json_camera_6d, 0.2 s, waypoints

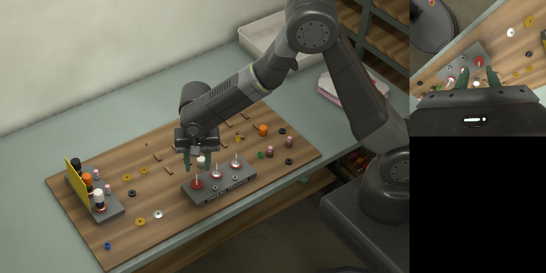R -18 76 1624, 1 71 71, -100 5 -3, 39. Base. Camera 2091, 0 -71 -70
{"arm": {"position": [-0.018, 0.076, 1.624], "rotation": [0.058, 0.705, -0.707, -0.998, 0.047, -0.034], "gripper": 0.039}, "base": [0.000, 0.000, 0.000]}

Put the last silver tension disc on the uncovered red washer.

{"arm": {"position": [-0.058, 0.102, 1.610], "rotation": [0.205, 0.686, -0.698, -0.979, 0.145, -0.145], "gripper": 0.039}, "base": [0.000, 0.000, 0.000]}
